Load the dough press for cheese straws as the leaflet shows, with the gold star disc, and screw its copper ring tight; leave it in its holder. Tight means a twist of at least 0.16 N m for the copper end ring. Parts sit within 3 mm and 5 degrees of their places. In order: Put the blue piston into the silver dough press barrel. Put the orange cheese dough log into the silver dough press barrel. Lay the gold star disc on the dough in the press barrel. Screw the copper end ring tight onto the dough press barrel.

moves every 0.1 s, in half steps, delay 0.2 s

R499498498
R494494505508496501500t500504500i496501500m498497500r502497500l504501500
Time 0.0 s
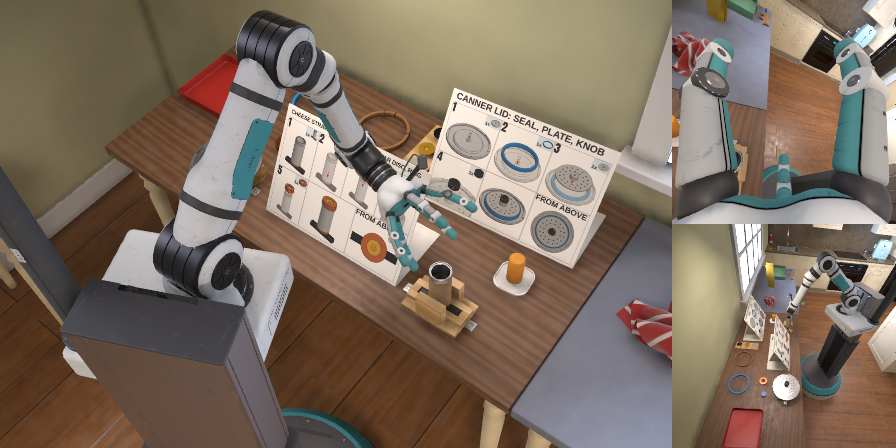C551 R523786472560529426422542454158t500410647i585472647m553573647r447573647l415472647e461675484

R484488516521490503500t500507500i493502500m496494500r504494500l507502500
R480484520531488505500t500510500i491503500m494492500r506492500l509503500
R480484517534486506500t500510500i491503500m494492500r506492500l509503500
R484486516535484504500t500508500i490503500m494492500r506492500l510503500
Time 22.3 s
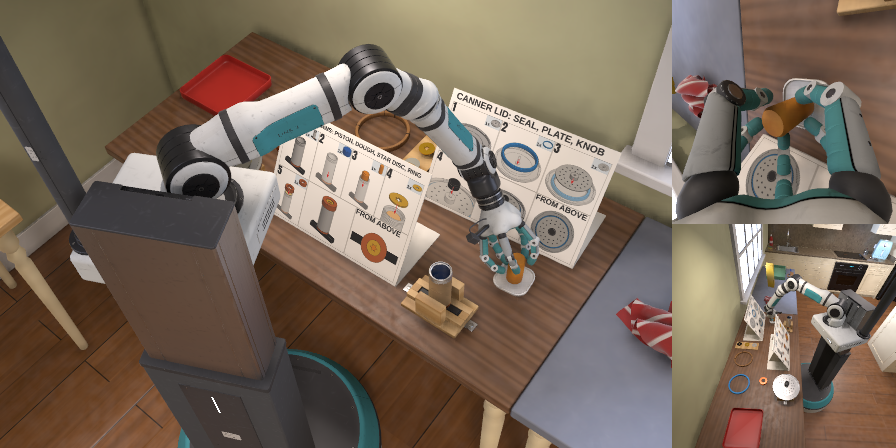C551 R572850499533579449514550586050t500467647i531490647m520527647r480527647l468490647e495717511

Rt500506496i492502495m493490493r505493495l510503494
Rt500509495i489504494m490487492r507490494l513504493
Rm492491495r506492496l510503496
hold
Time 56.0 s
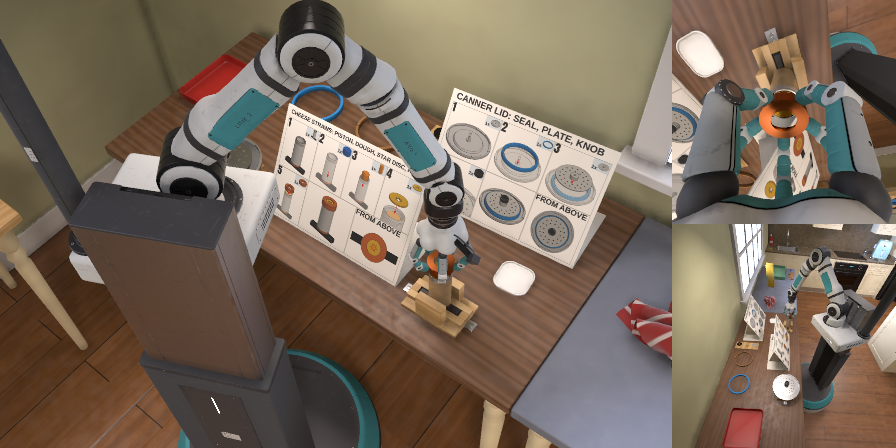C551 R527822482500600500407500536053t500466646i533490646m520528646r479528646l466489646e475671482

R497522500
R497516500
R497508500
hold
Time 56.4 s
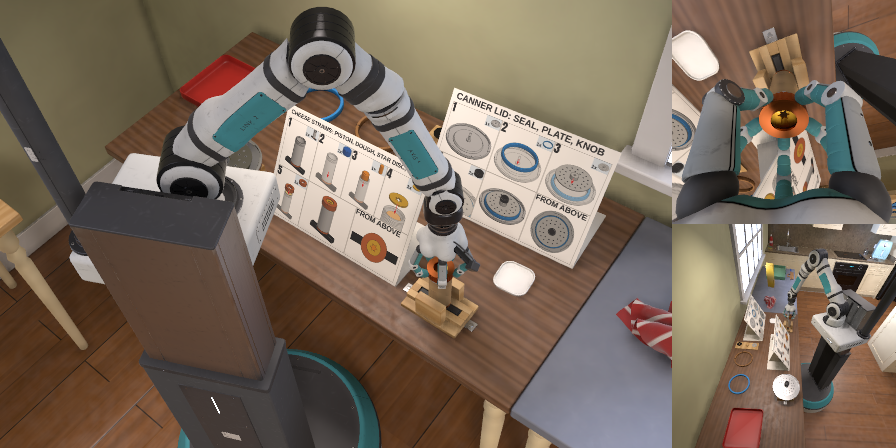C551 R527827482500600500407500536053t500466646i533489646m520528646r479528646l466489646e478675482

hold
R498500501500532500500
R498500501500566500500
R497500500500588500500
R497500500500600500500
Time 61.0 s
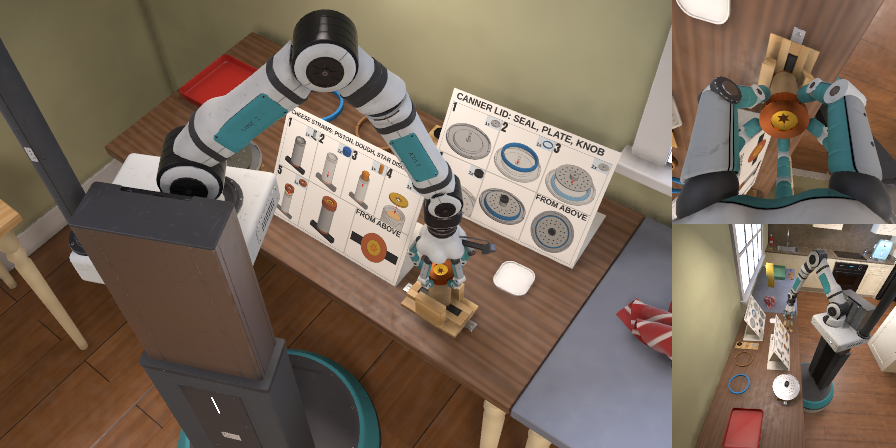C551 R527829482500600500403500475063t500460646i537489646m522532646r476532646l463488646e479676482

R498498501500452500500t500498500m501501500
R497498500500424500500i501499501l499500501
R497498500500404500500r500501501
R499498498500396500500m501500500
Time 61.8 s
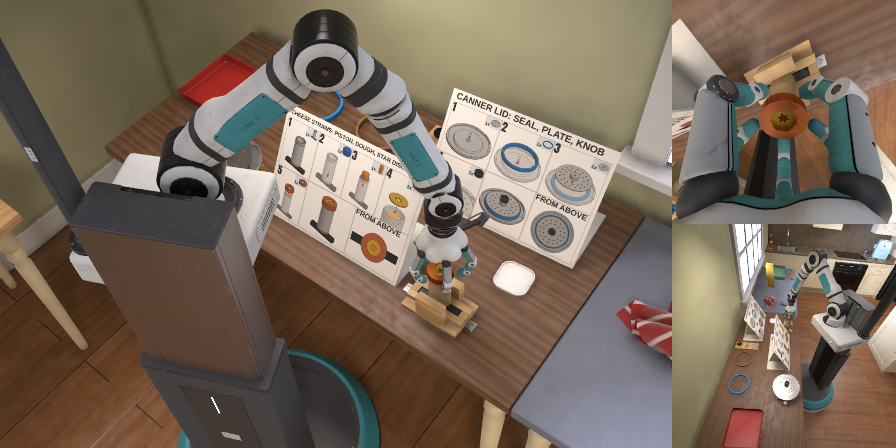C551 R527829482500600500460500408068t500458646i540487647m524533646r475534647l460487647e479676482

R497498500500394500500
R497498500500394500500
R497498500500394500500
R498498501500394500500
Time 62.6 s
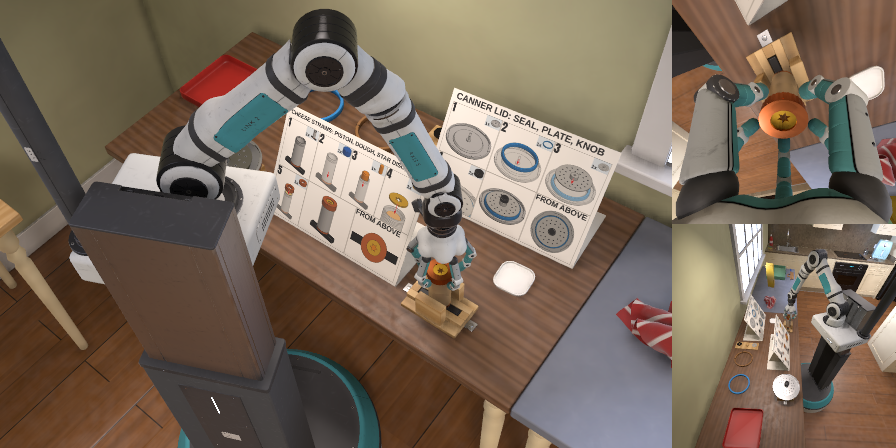C551 R527829482500600500592500462068t500458646i539487647m525533646r475534647l460487647e479676482

R500498500500394500500
R498500501500394500500
R498500501500392500500
R497498500500392500500
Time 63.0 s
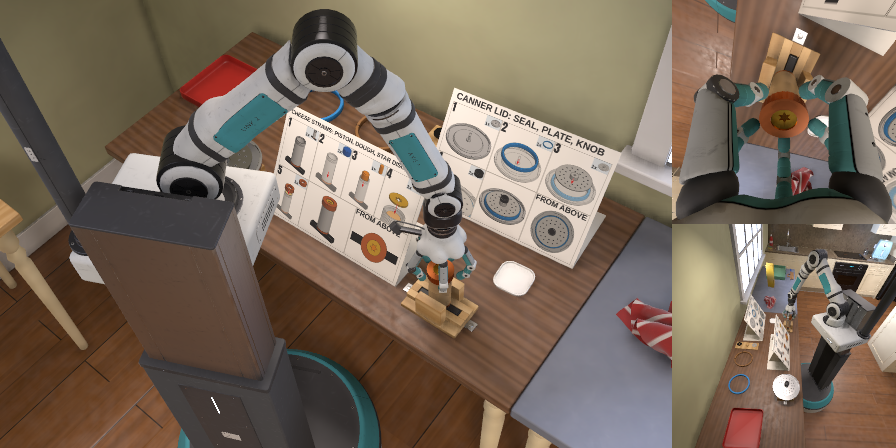C551 R527828482500600500592500539068t500458646i539487647m525533646r475534647l460487647e479676482

R497498500500394500500
R497498500500394500500
R497498500500394500500
R497498500500394500500
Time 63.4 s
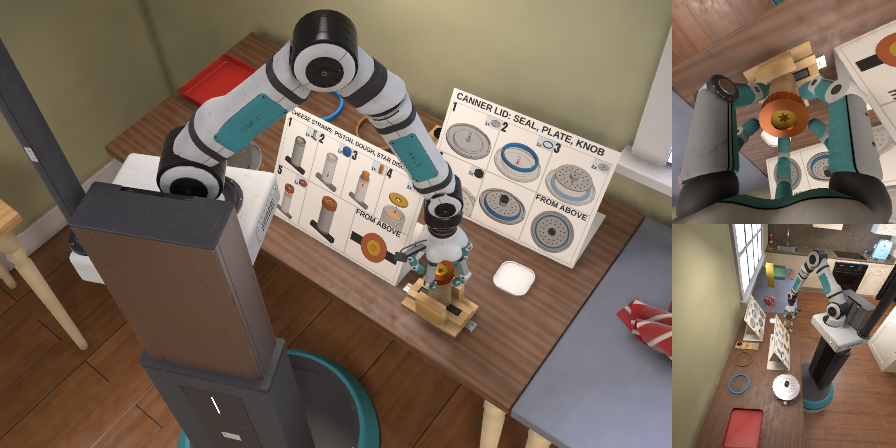C551 R527829482500600501536499593068t500458646i539487647m525533646r475534647l460487647e479676482

R498498501499394498500
R498498501499394498500
R497498500500394500500
R497498500500400500500
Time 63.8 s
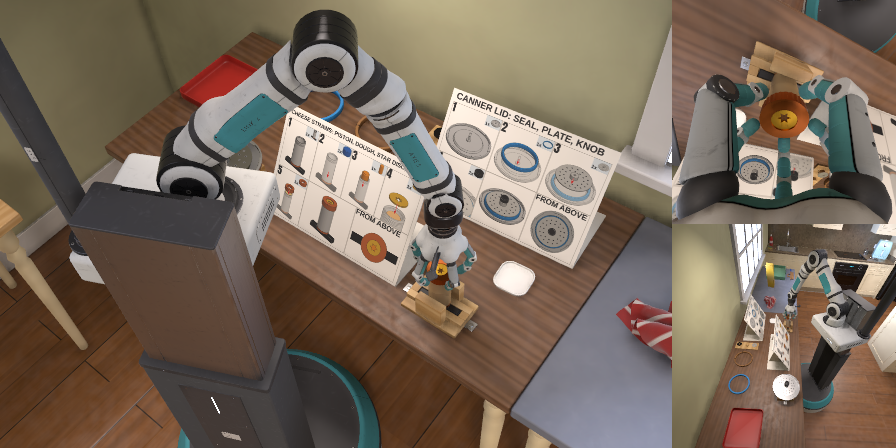C551 R527829482500600500459500591068t500458646i539487647m525533646r475534647l460487647e479676482

R497498500500410500500
R498498501500436500500
R498498501500470500500
hold
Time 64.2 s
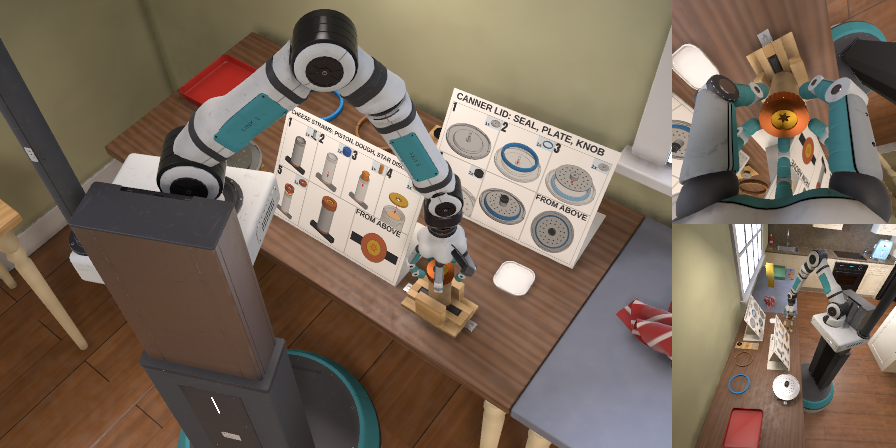C551 R527828482500600500408500540068t500458646i539487647m525533646r475534647l460487647e479676482

hold
Rt500501501i498501500m499499501r502498500l502501500
Rt500504501i495502500m497497501r503495500l505502500
Rt500507501i495502500m495494501r503495500l505502500
Rt500506500i495502500m497495500r503495500l506502500
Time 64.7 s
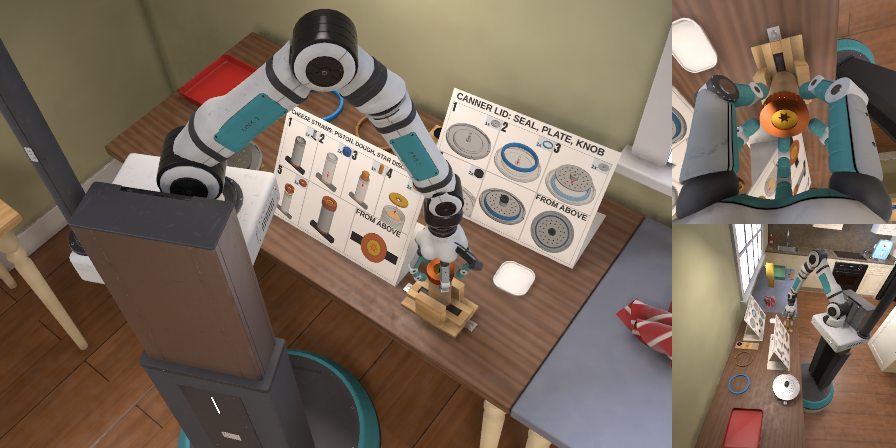C551 R527828482500600500404500527067t500458646i539487647m525533646r476534647l461487647e479676482

Rt500506500i495502500m496495500r504495500l506502500
Rt500503499i496501499m497496498r503497499l504501499
Rt500507497i490503496m493491496r506492496l509503496
Rt500511495i485505494m490486493r509488494l514504494
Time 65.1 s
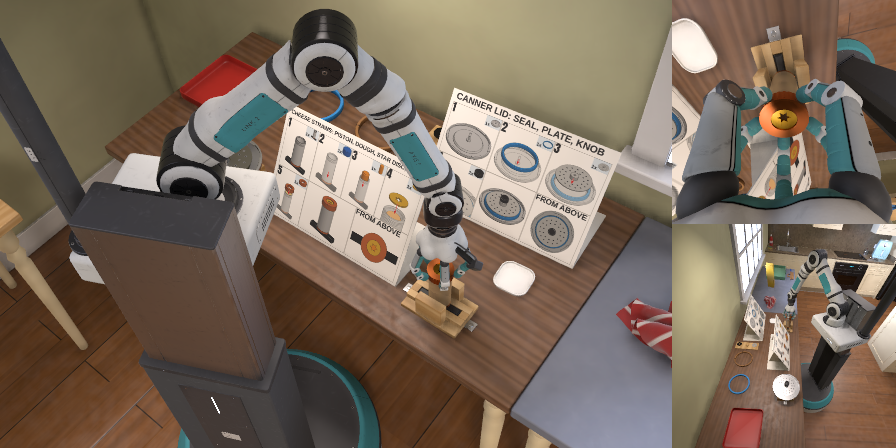C551 R527828482500600500404500527056t500464648i535489647m521529648r479529648l466489647e479676482

R497498500500506500500t500512495i484505493m490486493r509487493l515505493
R497498500500532500500i485505494r509488494l514505494
R497500500500564500500
R497502500500588500500
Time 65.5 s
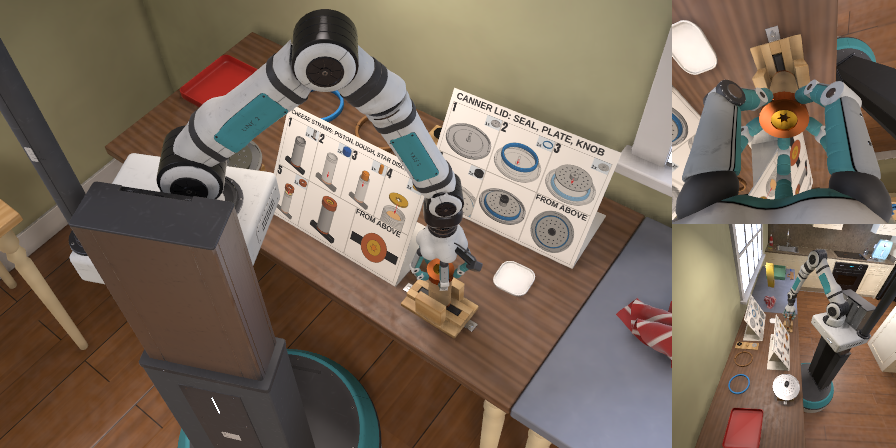C551 R527829482499600500405500532053t500465646i533489646m521528647r480528646l467490646e479676482

R497502500500600500500l514504495
R497502500500606500500
R497502500500608500500
R497502500500606500500
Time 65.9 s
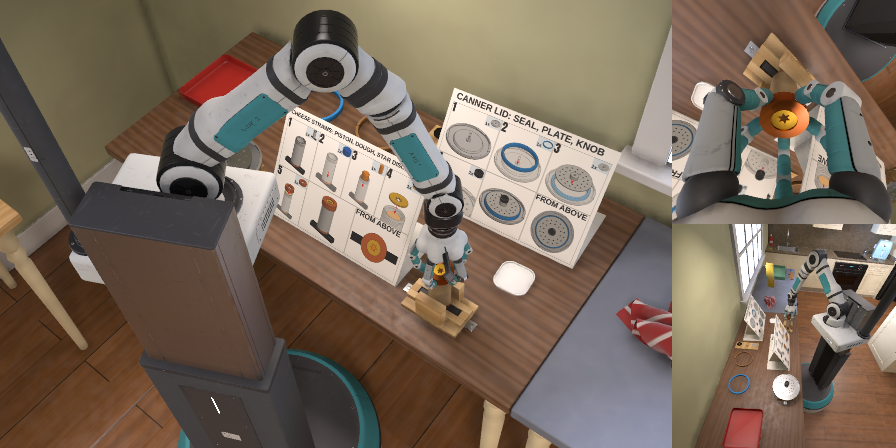C551 R527829482500600500445500583053t500466646i533489646m521528647r480528646l467490646e480676482

R497502500500606500500
R497502500500606500500
R497502500500606500500
R497502500500606500500
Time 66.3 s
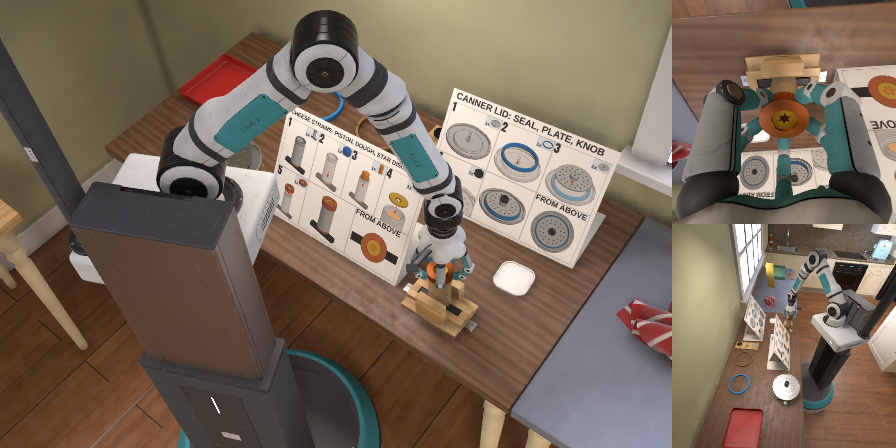C551 R527829482500600500521500598053t500466646i533489646m521528647r480528646l467490646e480676482

R496502501500608500500i486506494
R496502501500608500500
R497502500500606500500
R497502500500606500500
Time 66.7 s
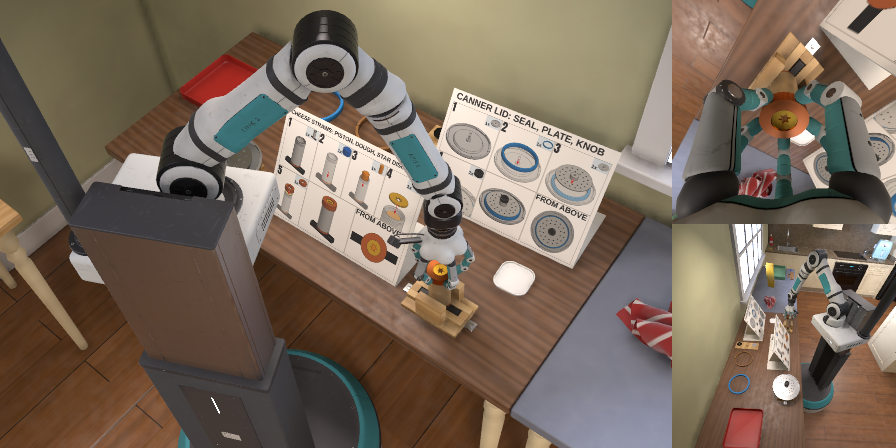C551 R527829482500600500585500553053t500466646i533489646m520528647r480528646l467490646e480676482

R497502500500606500500
R497502500500606500500
R498502501500606500500
R498502501500606500500
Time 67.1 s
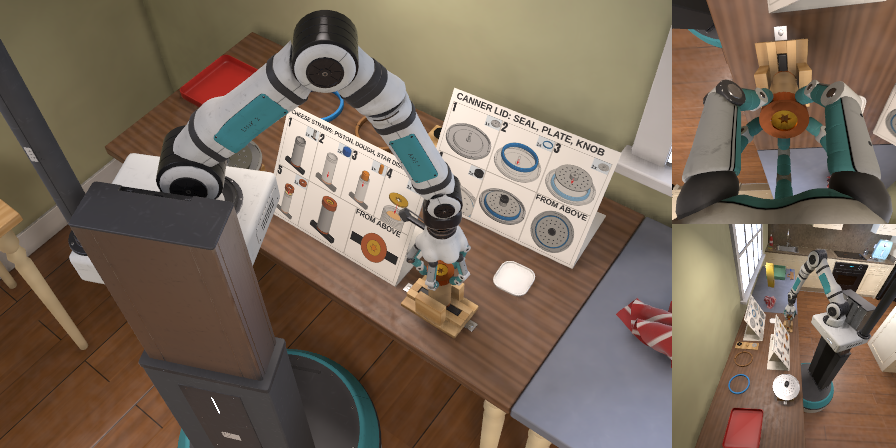C551 R527829482500600500597500477053t500466646i533489646m520528647r480528646l467490646e480676482

R497502500500606500500
R497502500500608500500
R497502500500608500500
R497502500500606500500
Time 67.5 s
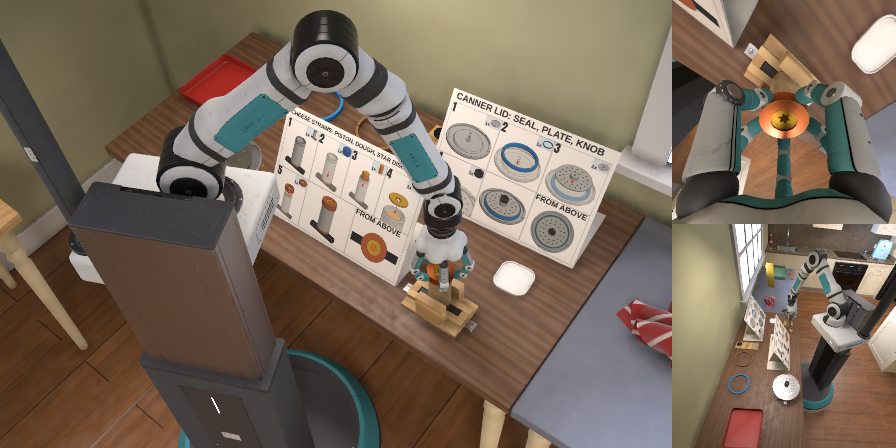C551 R527829482500600500552500415053t500466646i533489646m520528647r480528646l467490646e480676482

R497502500500606500500
R498502501500606500500
R498502501500606500500
R497502500499606498500
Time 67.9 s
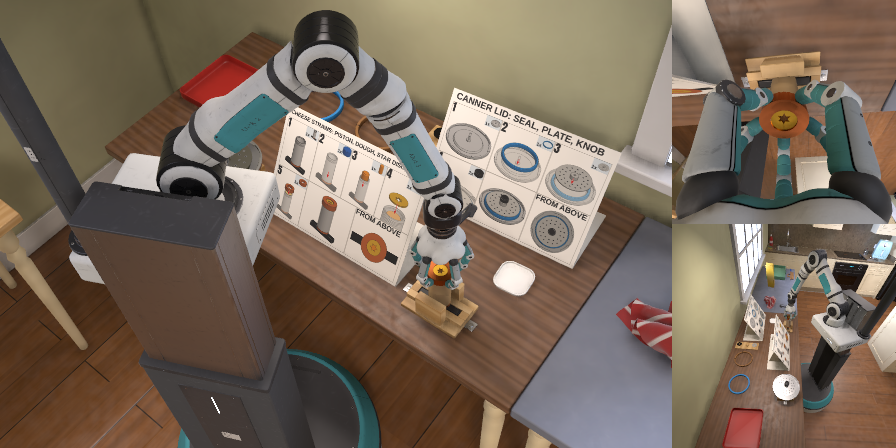C551 R527829482500600500475500403053t500466646i533489646m520528647r480528646l467490646e480676482

R497502500499606498500
R497502500500596500500
R497502500500580500500
R497502500500548500500
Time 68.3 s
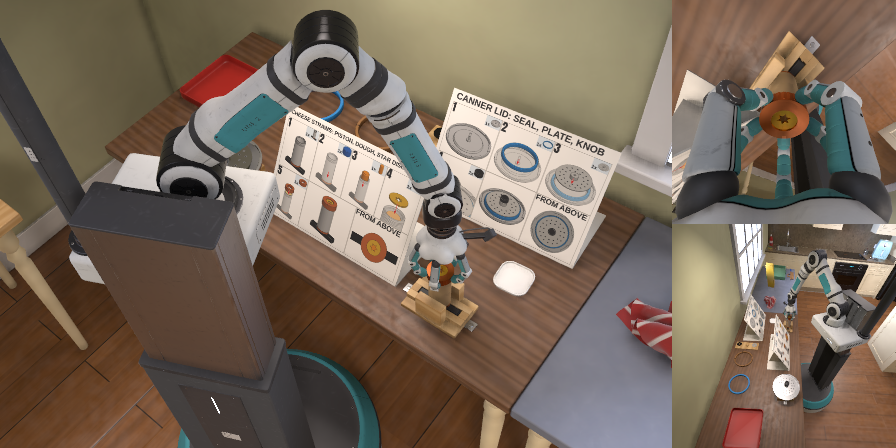C551 R527829482500600500414500449053t500466646i533489646m520528646r480528646l467490646e480676482

hold
hold
hold
Rt500505498i493503497m495493497r505494497l507502497
